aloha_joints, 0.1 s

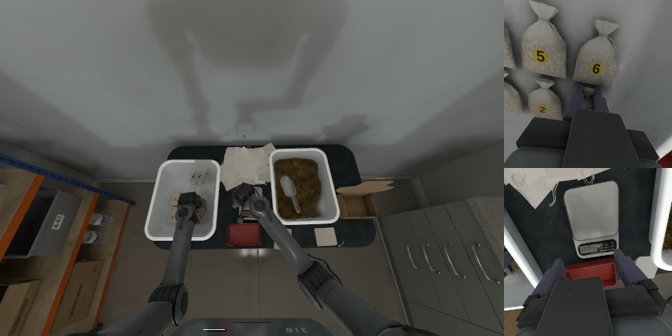R joints 8 -6 -36 81 -11 -90 47, 391 30 127, 0 0 -100, 0 -100 0, 94. L joints -3 -1 5 77 3 -74 -6, 393 279 18, 0 0 -100, 5 -100 0, 20. Torso joints 592. Base. Head 0 66. Camera 219 0 962, 41 0 -91, 0 -100 0
[-0.049, -0.017, 0.096, 1.348, 0.050, -1.293, -0.098, 0.21, 0.133, -0.097, -0.627, 1.411, -0.191, -1.575, 0.825, 1.00, 0.592, 0.000, 0.000, 0.000, -0.001, 1.151]

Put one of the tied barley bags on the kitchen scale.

[-0.057, -0.017, 0.094, 1.380, 0.051, -1.317, -0.098, 0.10, 0.133, -0.097, -0.628, 1.410, -0.191, -1.575, 0.825, 1.00, 0.592, 0.000, 0.000, 0.000, 0.002, 1.151]
